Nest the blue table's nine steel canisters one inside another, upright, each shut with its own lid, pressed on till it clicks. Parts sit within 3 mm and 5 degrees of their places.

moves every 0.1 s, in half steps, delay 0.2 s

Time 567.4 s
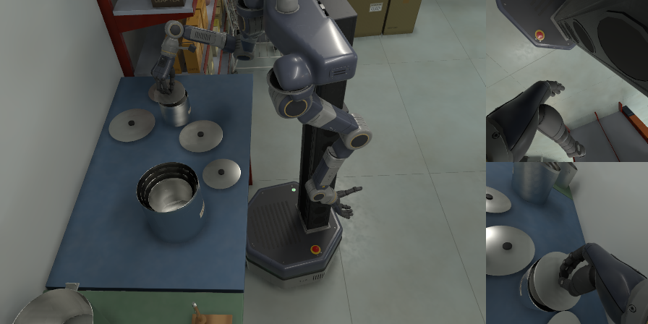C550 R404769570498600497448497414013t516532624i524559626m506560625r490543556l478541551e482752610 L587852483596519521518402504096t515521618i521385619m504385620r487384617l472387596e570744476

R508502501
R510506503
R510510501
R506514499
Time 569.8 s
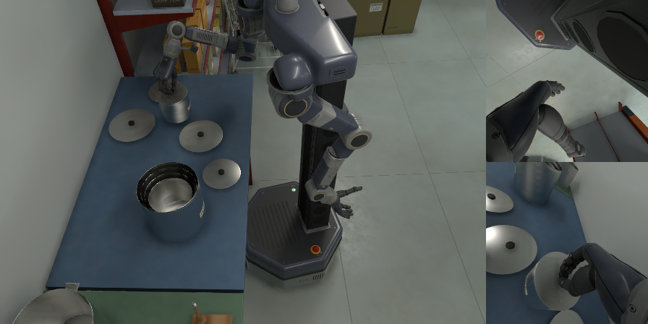C550 R406769570498600497448497414013t515531624i524559626m506560625r490543556l478541551e484753610 L587852483596519521518402504096t515521618i521385619m504385620r487384617l472387596e570744476

hold
hold
hold
hold
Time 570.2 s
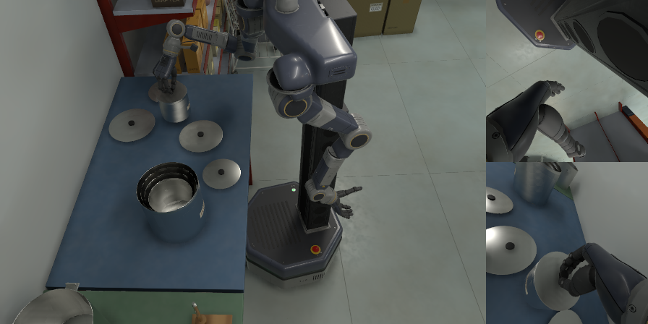C550 R406769570498600497448497414013t515531624i524559626m506560625r490543556l478541551e484753610 L587852483596519521518402504096t515521618i521385619m504385620r487384617l472387596e570744476

hold
hold
hold
hold
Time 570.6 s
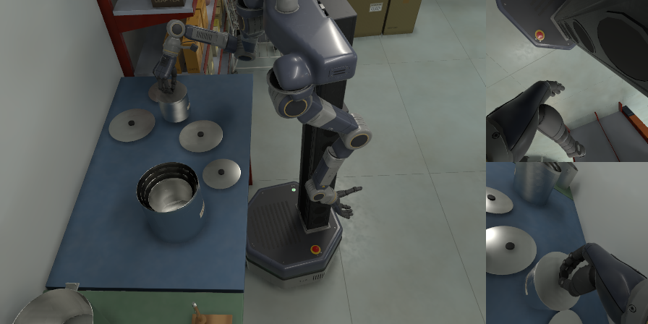C550 R406769570498600497448497414013t515531624i524559626m506560625r490543556l478541551e484753610 L587852483596519521518402504096t515521618i521385619m504385620r487384617l472387596e570744476

hold
R503488490
R505482477
R506476465
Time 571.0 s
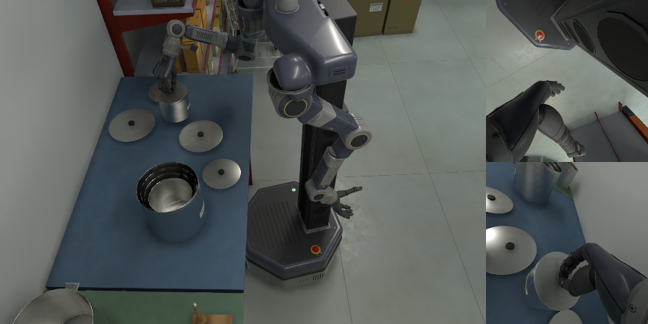C550 R406768569498600497448497414013t515531624i524559626m506560625r490543556l478541551e484753610 L587852483596519521518402504096t515521618i521385619m504385620r487384617l472387596e570744476

R507470455
R509462442498500500500
R510456430
R510448418
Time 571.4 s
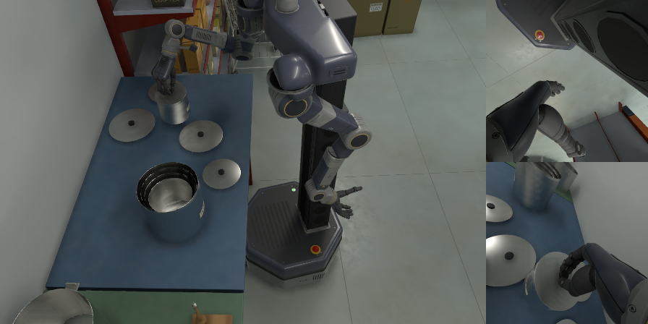C550 R407762558498600496448496414013t515531624i524559626m506560625r490543556l478541551e479752609 L587852483596519521518402504096t515521618i521385619m504385620r487384617l472387596e570744476

R511444410e434472500
R513442408498500498500e425466495
R513442406e420464486
R513442406e414460476
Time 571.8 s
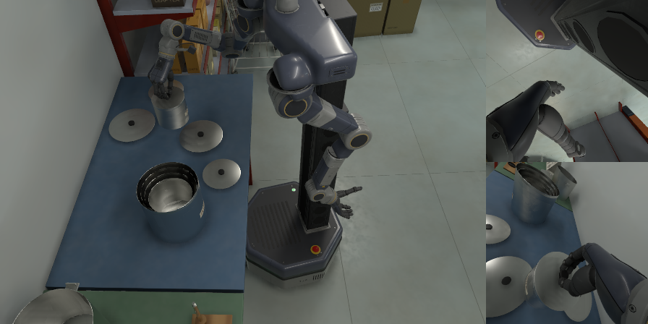C550 R409751541499600496448496414013t515531624i524559626m506560625r490543556l478541551e465747609 L587852483596519521518402504096t515521618i521385619m504385620r487384617l472387596e570744476

R513442408e415458466
R513440408498500500500e416454456
R513442406e419450447
R513442408498500500500e426446439
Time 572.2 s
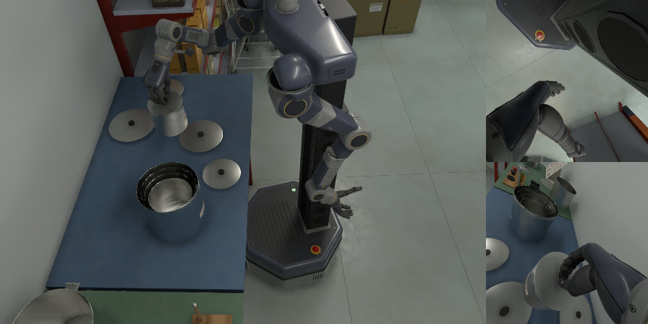C550 R411739520500600496449496414013t515531624i524559626m506560625r490543556l478541551e446737601 L587852483596519521518402504096t515521618i521385619m504385620r487384617l472387596e570744476

R513442408t503530488i497483493e433446432
R513446406498500500500e442446424
R515452406e452448423
R515458406498500500500e464452420
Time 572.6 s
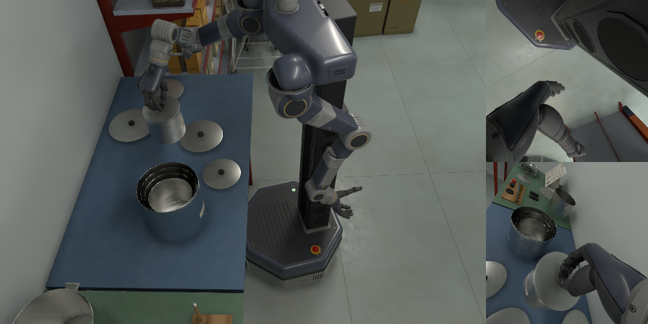C550 R412728498500600495449496414013t515532624i525558626m506560625r490543556l478541551e430724586 L587852483596519521518402504096t515521618i521385619m504385620r487384617l472387596e570744476

R514464404e474458417
R514474400498500500500e482462418
R514482400e492468414
R514490398496502500500e500474417
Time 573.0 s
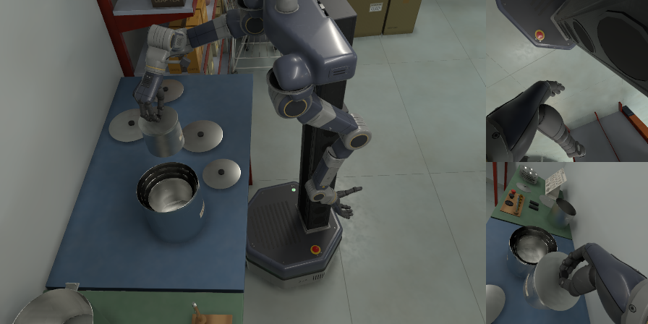C550 R415720473501600494449495414012t514532624i525558626m506560625r490543556l478541551e423714567 L587852483596519521518402504096t515521618i521385619m504385620r487384617l472387596e570744476

R514496400e506476421
R511500410498500500500e510480430
R511502422e513482438
R508502437498500500500e514486448
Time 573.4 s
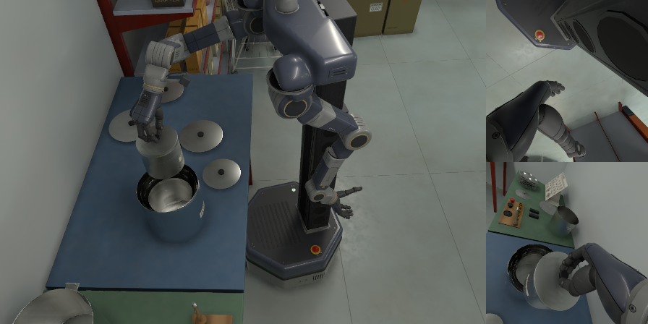C550 R417721451501600493448495415012t514532624i525558626m506560625r490543556l478541551e424708548 L587852483596519521518402504096t515521618i521385619m504385620r487384617l472387596e570744476

R506500449e513490460
R506500465e510492471
R505498477
R503496490
